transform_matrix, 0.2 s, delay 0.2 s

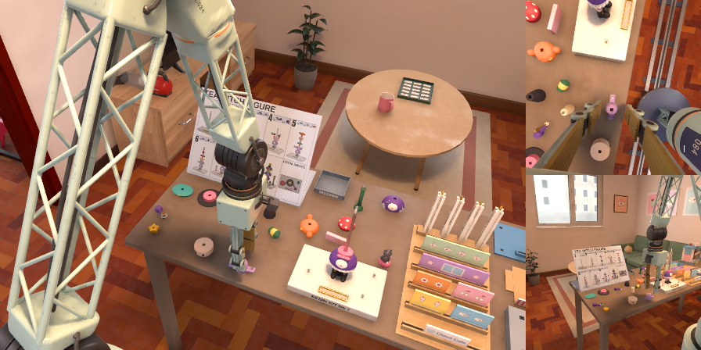R 491 -137 82, 0 -2 -100, -100 -4 0, 59. Camera -125 -415 956, 70 27 -66, 38 -92 3
matrix: 0.039 -0.999 -0.001 0.491 -0.999 -0.039 -0.019 -0.137 0.019 0.001 -1.000 0.082; gripper: 0.059

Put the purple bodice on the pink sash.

matrix: 0.091 -0.996 0.004 0.494 -0.996 -0.091 0.000 -0.128 0.001 -0.004 -1.000 0.079
